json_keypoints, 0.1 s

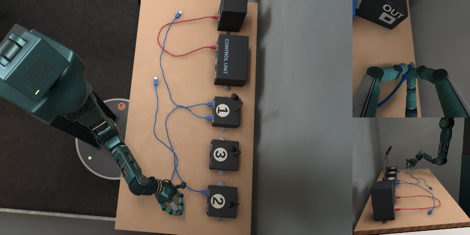R 544 -161 68, 78 -36 -51, -14 -90 42, 6, tips 0 -16 151, 1 1 144, -14 8 151. Base. Camera 483 -72 1487, -10 18 -98, 87 49 0
{"arm": {"points": [450.4, -117.5, 129.4, 545.4, -149.6, 62.3, 541.8, -172.5, 73.1], "thumb": [0.0, -15.9, 150.9], "index": [1.4, 0.8, 144.5], "middle": [-13.6, 7.8, 151.1]}, "base": [0.0, 0.0, 0.000]}

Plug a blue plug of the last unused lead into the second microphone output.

{"arm": {"points": [449.4, -124.3, 129.3, 548.6, -140.5, 62.7, 549.0, -161.4, 72.5], "thumb": [0.0, 4.1, 139.9], "index": [-8.6, -6.2, 136.5], "middle": [10.4, -9.2, 133.1]}, "base": [0.2, 0.0, 0.000]}
